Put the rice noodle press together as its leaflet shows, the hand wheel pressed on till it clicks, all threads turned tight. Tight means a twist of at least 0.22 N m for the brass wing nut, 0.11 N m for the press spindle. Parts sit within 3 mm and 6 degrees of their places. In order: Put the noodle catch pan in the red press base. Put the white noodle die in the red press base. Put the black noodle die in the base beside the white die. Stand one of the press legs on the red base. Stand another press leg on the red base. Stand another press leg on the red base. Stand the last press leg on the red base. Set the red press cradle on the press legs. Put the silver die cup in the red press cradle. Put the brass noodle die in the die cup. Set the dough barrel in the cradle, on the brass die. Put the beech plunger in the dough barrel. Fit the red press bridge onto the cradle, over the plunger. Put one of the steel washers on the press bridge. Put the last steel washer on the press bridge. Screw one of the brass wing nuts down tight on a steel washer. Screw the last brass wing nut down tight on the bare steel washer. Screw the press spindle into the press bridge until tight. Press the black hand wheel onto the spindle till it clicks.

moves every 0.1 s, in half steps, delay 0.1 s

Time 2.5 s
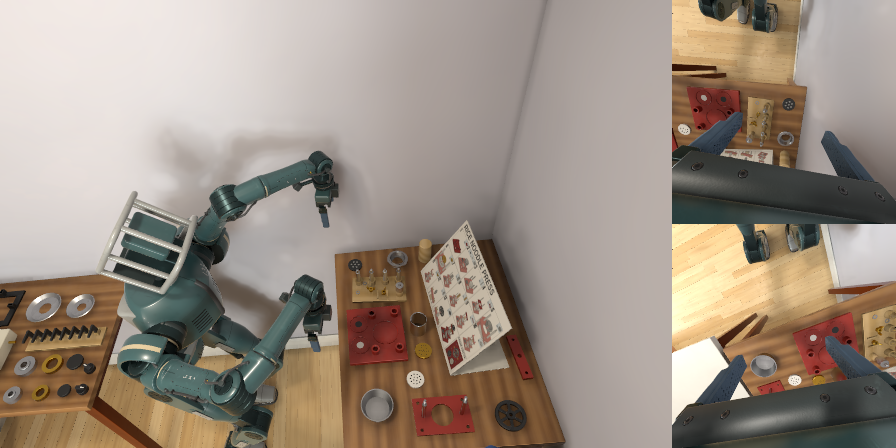C547 R457789414500600500511500599110e414745353 L465768512501600500511500599110e402708473

hold
L500488496499502498500
L500470489496504495500
L503442480493508492500
L505414473488512490500
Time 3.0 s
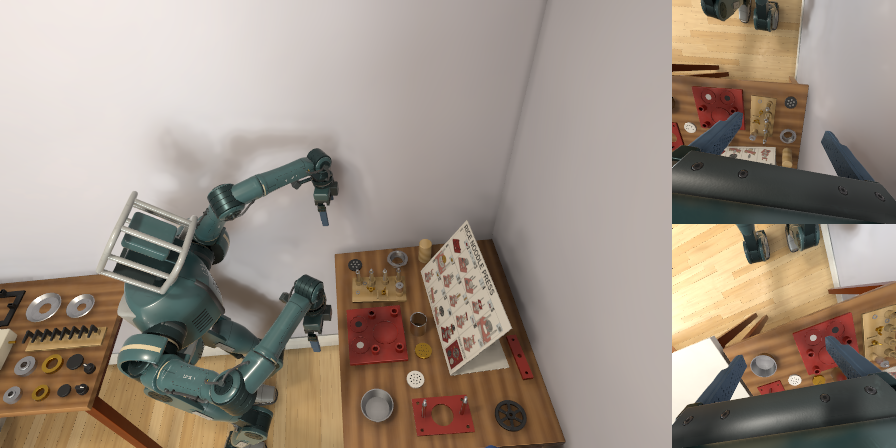C547 R457789414500600500511500599110e414745353 L465765511502600499512501599110e400707473

L504398466486516486500e478482510
L504394464486516484500
L503396463486516484500
L501396461484516487500
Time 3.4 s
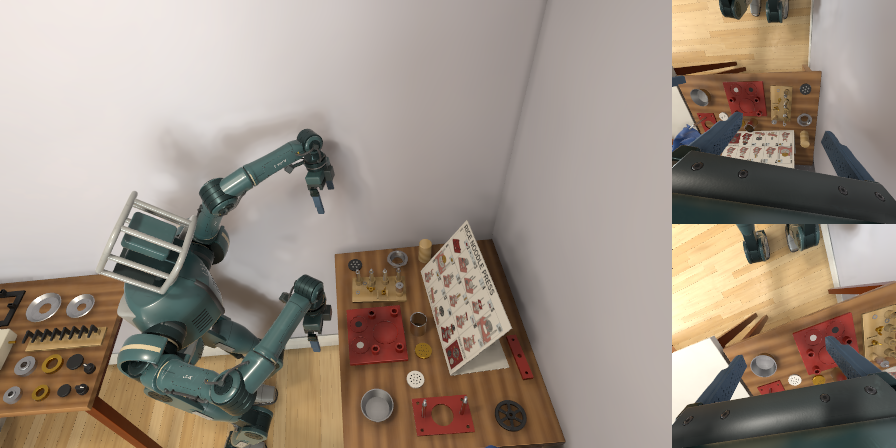C547 R457789414500600500511500599110e414745353 L466742503512598487524509597110e396703475

L497396456484516487500
L493398452486518484500
L487402447485518482500
L482404445483518483500
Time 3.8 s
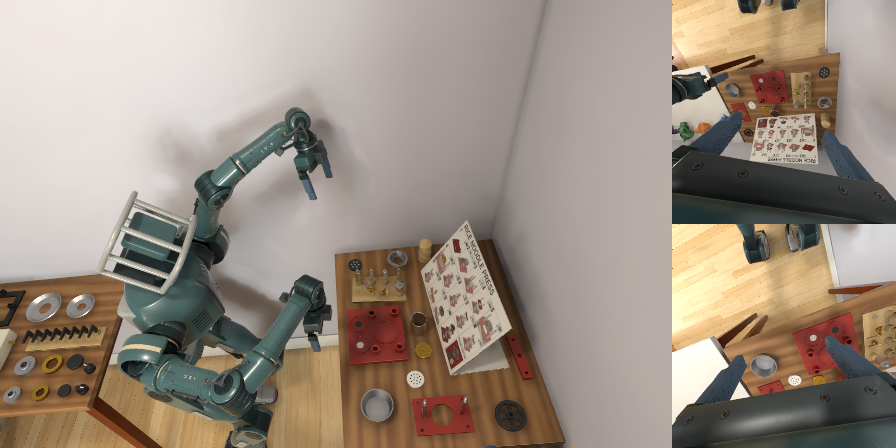C547 R457789414500600500511500599110e414745353 L465723495519595476536515592110e392700480

L478408442480520482500e488492513
L476412441480522480500e488494507
L472416436479524478500
L467418433477524479500
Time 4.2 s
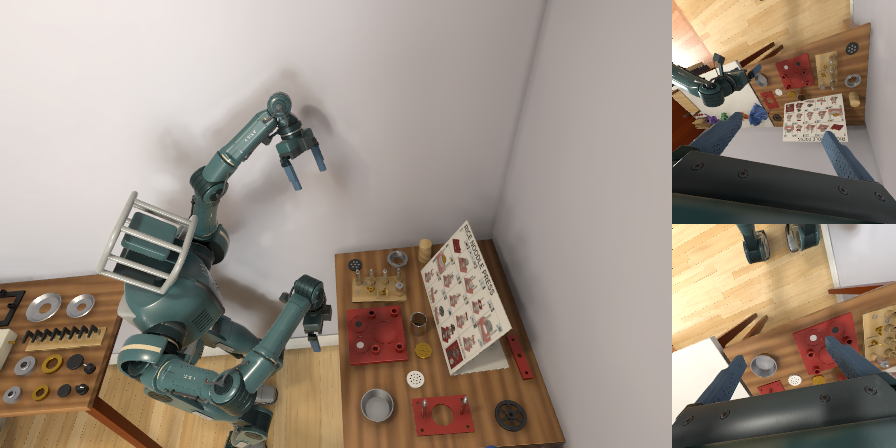C547 R457789414500600500511500599110e414745353 L460701481528587459554521581110e389698483

L461420431477524479500
L458422428479524478500
L454424423479524478500e475494486
L450426423479524478500e478496482
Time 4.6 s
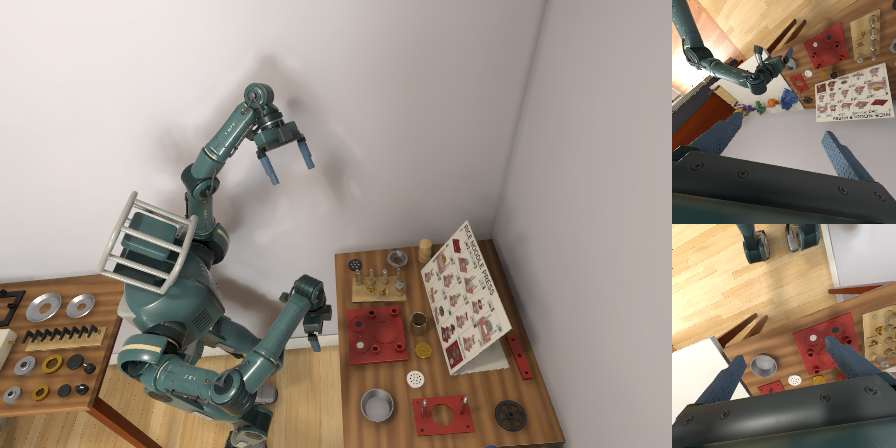C547 R457789414500600500511500599110e414745353 L451684466531574441571523567110e383696484

L450426423479524478500e478496487
L449426425477524479500e482496492
L449426425477524479500e486498492
L450426425477524479500e493500494
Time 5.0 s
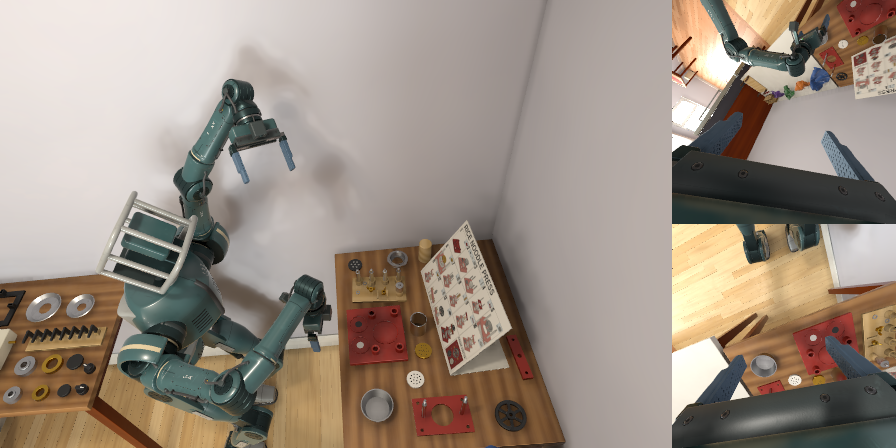C547 R457789414500600500511500599110e414745353 L440668450530559425585520549110e379695482

L451428426479524478500e500500496
L454434434480522480500e506502500
L463446448484516485500e510502503
L476464464489510489500e510502505
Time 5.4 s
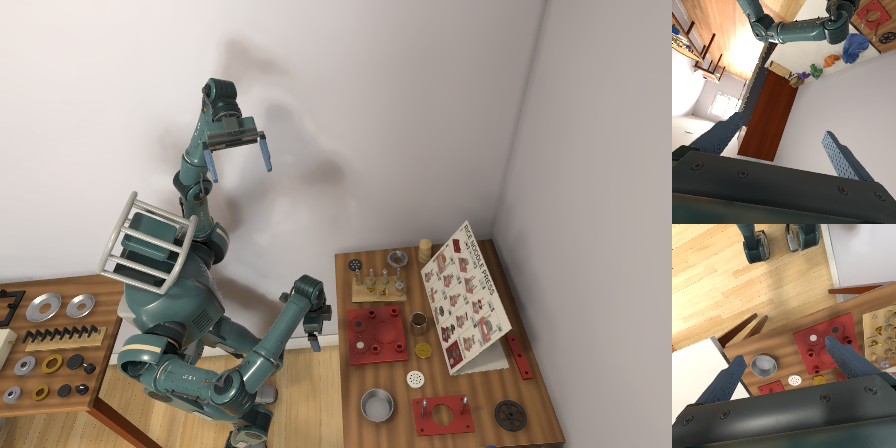C547 R457789414500600500511500599110e414745353 L429654435524543413594513532110e379695481

L489482481493506494500e507500502
Le502500499
L500498500
hold
